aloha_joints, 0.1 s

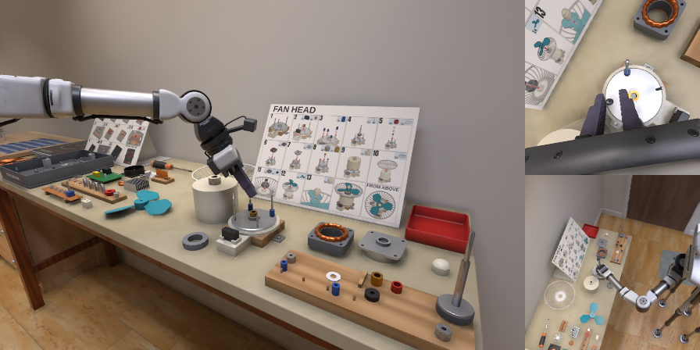R joints -63 90 97 99 84 54 16, 820 47 895, 34 -37 -87, -74 -67 -1, 21. Torso joints 656. Base. Camera 314 -320 1140, 79 52 -32, 54 -84 -3
[-1.108, 1.573, 1.692, 1.722, 1.459, 0.940, 0.275, 0.19, 0.656, 0.000, 0.000, 0.000]

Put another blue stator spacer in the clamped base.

[-1.127, 1.635, 1.721, 1.881, 1.586, 0.878, -0.057, 0.19, 0.656, 0.000, 0.000, 0.000]
